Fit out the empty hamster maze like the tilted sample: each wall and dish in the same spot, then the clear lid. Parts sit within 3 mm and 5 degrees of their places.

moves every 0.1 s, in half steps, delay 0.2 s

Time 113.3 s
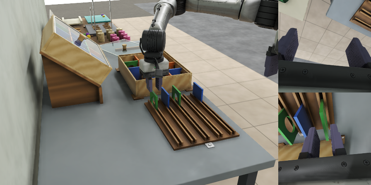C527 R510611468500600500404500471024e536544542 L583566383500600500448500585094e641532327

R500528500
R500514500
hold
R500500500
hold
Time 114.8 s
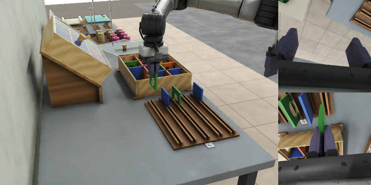C527 R510596478500600499404500471005e542540553 L583566383500600500448500585094e641532327

R499502616
R500504609
R499516582
R499526548
R500520521
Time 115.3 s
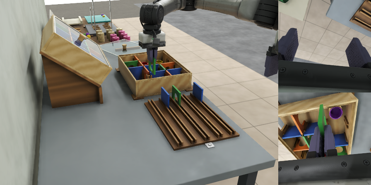C527 R510597506500600499404500471005e557547574 L583566383500600500448500585094e641532327

hold
hold
hold
R499516498
R499532498
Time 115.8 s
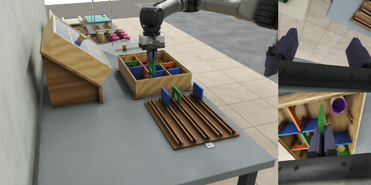C527 R510599509500600500404500471005e558548575 L583566383500600500448500585094e641532327

R503534496
R502526495
R503522496
R501526497e498496496
R500534500
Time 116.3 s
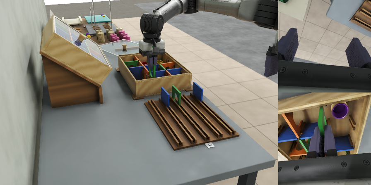C527 R510607508500600500404500471005e557549574 L583566383500600500448500585094e641532327

R498542501
R500548500
R500546500500500500510
R501532502500500500509
R498516501
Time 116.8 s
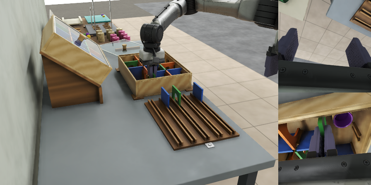C527 R510617508500600500404500471005e556550573 L583566383500600500448500585094e641532327

hold
R500500500
hold
R500500500
hold
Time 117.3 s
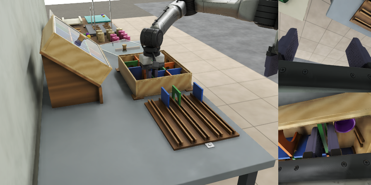C527 R510620508500600500404500471014e555551573 L583566383500600500448500585094e641532327

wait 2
R501476497
R505450488500500500510
R512444459
R522454427
R528472401e453472441
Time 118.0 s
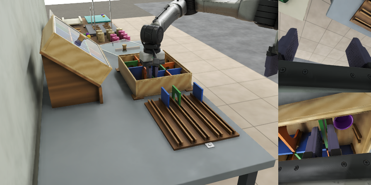C527 R511613506500600500404500471014e555549572 L583566383500600500448500585094e641532327

R531490393
R533498392500502500500
R532504399
R523512424500500500500
R514520454
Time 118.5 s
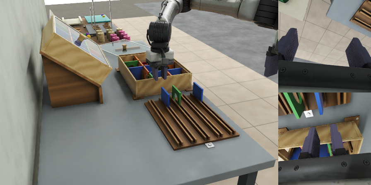C527 R519608480500600500404500472024e542544554 L583566383500600500448500585094e641532327

R506516481
hold
R500500500
hold
R500502500
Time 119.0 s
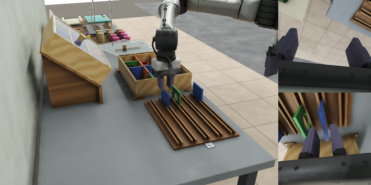C527 R521611471500600500404500472024e539544548 L583566383500600500448500585094e641532327

R500520500
R501538502500500500476e496506493
R500538500
R500526500
R500514500
hold
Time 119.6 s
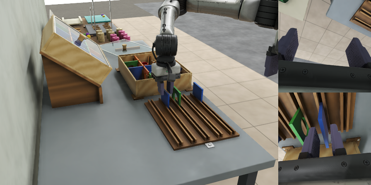C527 R521618471500600500404500472016e538546547 L583566383500600500448500585094e641532327

hold
hold
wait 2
R500470500
R499434503500504500500
R498402508500520500500
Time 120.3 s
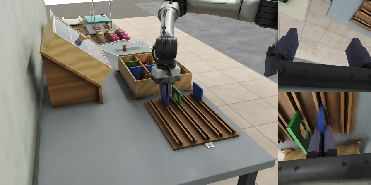C527 R521618471500600500404500472005e538546547 L583566383500600500448500585094e641532327

R495394521503538501500
R488420558504550500500e531474549
R480458599506558499500
R477486626506560499500
R475498631506560499500
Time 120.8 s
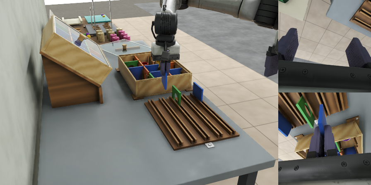C527 R519596480500600502400500501005e545540559 L583566383500600500448500585094e641532326

R476502629505560497500
R475502627505560497500
R475500627505558497500
R474500630505558497500
R474502630504560498500
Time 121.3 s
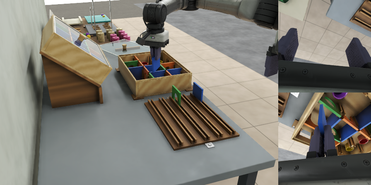C527 R513595514504600505415501553005e562549578 L583566383500600500448500585094e641532327

R475502627504560498500
R475502627505560497500
R477502621504556495500
R482514594503542496500e519514510
R487524561502528499500e511514503
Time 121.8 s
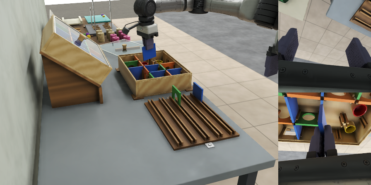C527 R507595544509600504450501587005e572554586 L583566383500600500448500585094e641532327

R493518529
hold
hold
hold
R499522498502502499500
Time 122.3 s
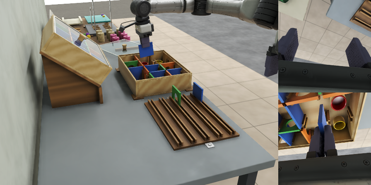C527 R505599559512599503471500596005e575556588 L583566383500600500448500585094e641532327

R499540498
R500540500
R500526500
R497516499
R495512498499500503500
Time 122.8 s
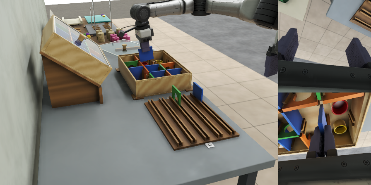C527 R505606559512599504472500596005e575556588 L583566383500600500448500585094e641532327

R499512498497500511500
R505518502495500516500
R505530502493500517500
R505540502495500512500
R503542501
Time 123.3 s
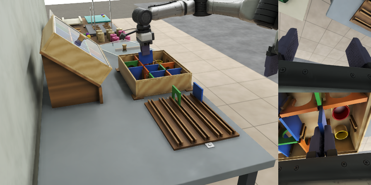C527 R505610559504600502472500596005e579558590 L583566383500600500448500585094e641532327

R500538500501500502510
R500526500500500500509
R500514500
hold
R500502500
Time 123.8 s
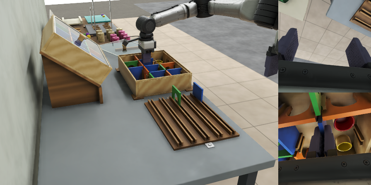C527 R506619559501600500472500596005e579558590 L583566383500600500448500585094e641532327

hold
hold
hold
hold
R500466500500498500500
R502438492500494500510e512508505
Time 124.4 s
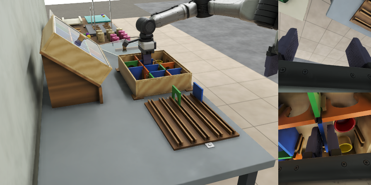C527 R506620559501600500472500596014e579558590 L583566383500600500448500585094e641532327

R513442457500472500500
R527466415500448500500
R536486385500436500500
R539496375500434500500
R542500371500434500500
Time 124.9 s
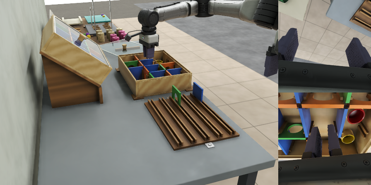C527 R510608544500600500443500582024e578557590 L583566383500600500448500585094e641532327

R542500371499434498500
R542500371499432498500
R540500372499432498500e431468444
R540500372499434498500e427462435
R540500372497434499500e423460419
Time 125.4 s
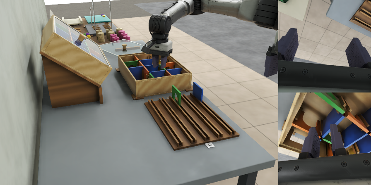C527 R520608513500600501408500540024e566553582 L583566383500600500448500585094e641532327

R540500372498434501500
R540500379500436500500
R532512403499450498500
R521522437499468498500
R509516470497484499500
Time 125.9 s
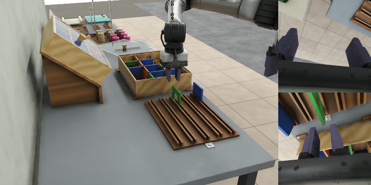C527 R531609478500600501402500479024e543542556 L583566383500600500448500585094e641532327

hold
hold
hold
R500520500
R500540500501500502476
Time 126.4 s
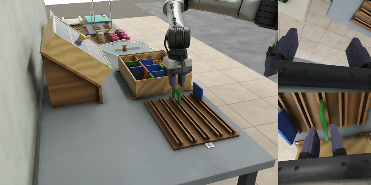C527 R532611475500600500404500472024e541543553 L583566383500600500448500585094e641532327

R501540502
R500528500
R500514500
hold
hold
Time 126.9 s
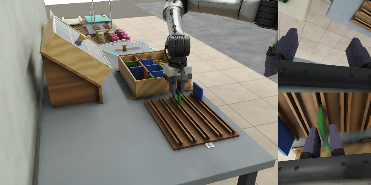C527 R532619475500600500404500472011e540546551 L583566383500600500448500585094e641532327

hold
hold
hold
R500468500e503482501
R498434501
R497402511
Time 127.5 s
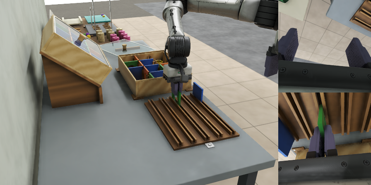C527 R533617475500600500404500472005e541544552 L583566383500600500448500585094e641532327

R495394530502500499500
R488420567504500500500
R480460606
R478486628505500502500
R476496633508500502500
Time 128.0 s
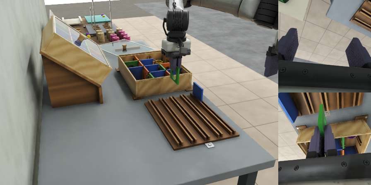C527 R530596488499600501404500472005e550542566 L583566383500600500448500585094e641532326

R475502631508500502500
R474502630507500501500
R475502631507500501500e580548557
R475500631508500502500e575550546
R475500631508500502500
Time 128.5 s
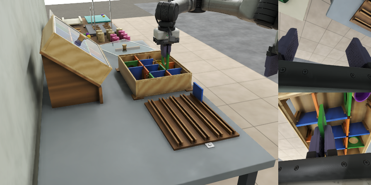C527 R524595519498600506404500472005e567551583 L583566383500600500448500585094e641532326

R477504626
R482516598505500502500
R488522563
R492518532
R497508511503500501500
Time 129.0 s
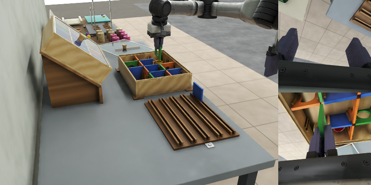C527 R519598550497599511404500471005e586562593 L583566383500600500448500585094e641532326

hold
hold
R500522500e499506498
R500540500e503506501
R500540500e503504501
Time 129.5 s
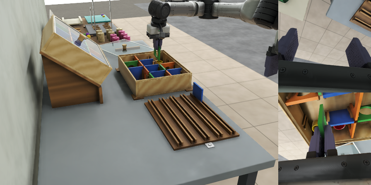C527 R518600552497599512404500471005e586563593 L583566383500600500448500585094e641532327

R500528500e503504501
R501518497
R501512497497500499500
R500514500489500497500
R498518505484500495500
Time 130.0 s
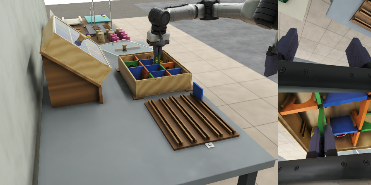C527 R518608551497599511404500471005e587563593 L583566383500600500448500585094e641532327

R498530505484500495500
R500540504489500497500
R501542502495500498500
R500538500497500499510
R500526500500500500508
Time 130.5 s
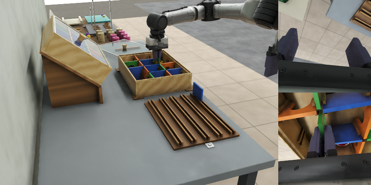C527 R518616552500600500404500471005e588564594 L583566383500600500448500585094e641532327

R500514500
R500506500
hold
hold
hold
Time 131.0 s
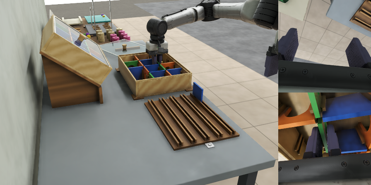C527 R518620552500600500404500471013e588564594 L583566383500600500448500585094e641532327

hold
R503474496e505506502
R507448487500500500511e505506502
R520442457e497500499
R537454426e489496497
R548476404e477490492
R552494395e466482487
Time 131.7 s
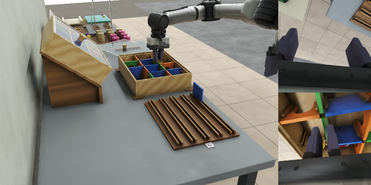C527 R521610546500600500404500472021e587564593 L583566383500600500448500585094e641532327

R555500391e453476480
R556500393
R556500393
R555502391
R555502391
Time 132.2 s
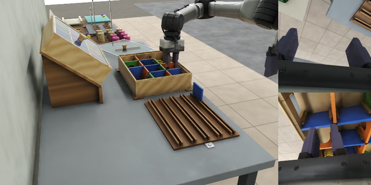C527 R535608519500600501404500472024e575557588 L583566383500600500448500585094e641532327

R555502391
R556500393
R553502396
R540512422
R525522450
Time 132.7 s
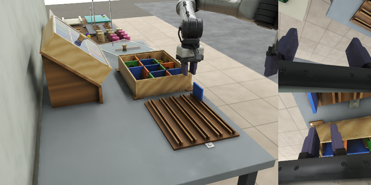C527 R548608493500600501404500471024e556547573 L583566383500600500448500585094e641532327

R513518477
hold
hold
hold
R500520500e496498497
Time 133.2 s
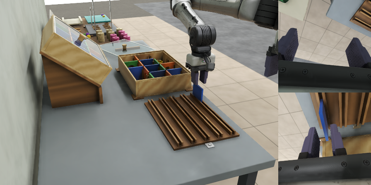C527 R554611481500600501404500471024e545544559 L583566383500600500448500585094e641532327

R500538500498500501476
R500538500
R500528500
R500514500
R500506500
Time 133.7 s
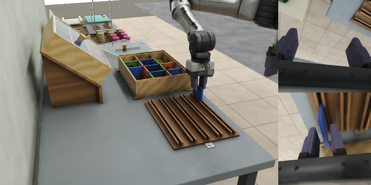C527 R554618481500600500404500472022e544546558 L583566383500600500448500585094e641532327

hold
R500500500
hold
hold
R500470500
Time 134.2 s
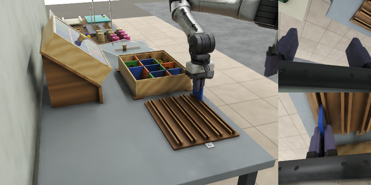C527 R554619481500600500404500471005e544546558 L583566383500600500448500585094e641532327

R498438501
R495408507
R491396521
R476418556
R460456590
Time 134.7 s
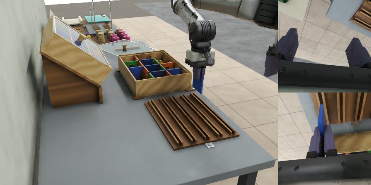C527 R553602483499600499404499471005e549542564 L583566383500600500448500585094e641532327

R450484611
R448496614
R446500615
R446502615e585556552
R445502618e573550538
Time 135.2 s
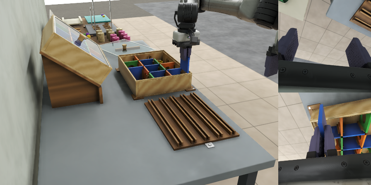C527 R541595510500600499404500471005e571554586 L583566383500600500448500585094e641532327

R444502616e564540531
R445502618e552534520
R446502615e543526516
R447502617e533518512
R445502618e519510506
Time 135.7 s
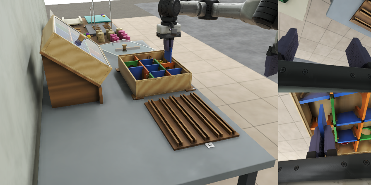C527 R527596540500600499404500471005e587564593 L583566383500600500448500585094e641532327

R445500618e511504503
R449504612e503500501
R463516583e500500500
R476526552
R488522524
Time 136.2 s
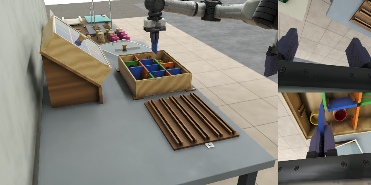C527 R515596567500600499404500472005e590566594 L583566383500600500448500585094e641532326

R496510509
hold
hold
R500514500
R500528500
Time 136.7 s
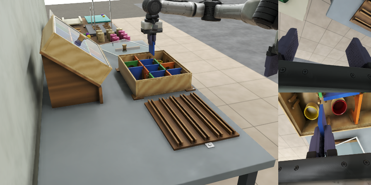C527 R513600571500600500404500471005e590565594 L583566383500600500448500585094e641532327

R499532503
R498526505
R497524504
R499526503
R500534500
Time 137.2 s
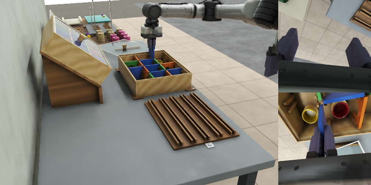C527 R512607572500600500404500471005e591565595 L583566383500600500448500585094e641532327

R502542499e499510498
R502548499
R501546497500500500510
R500532500499500498509
R500516500
